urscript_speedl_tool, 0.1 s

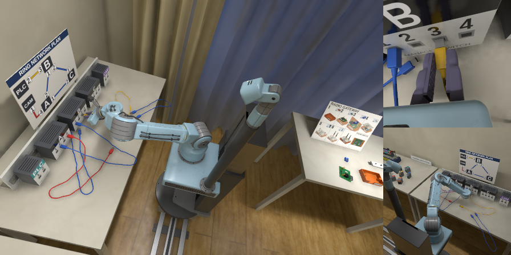R -379 1038 811, -84 53 13, 16 1 99, 15. Base. Camera 1105, 18 77 61, 97 -22 0

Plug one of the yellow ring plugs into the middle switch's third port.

speedl(in_tool([0.017, -0.001, 0.032, 0.00, 0.00, 0.00]), a=5)
rq_move(255)
set_base([0.000, 0.000, 0.00])
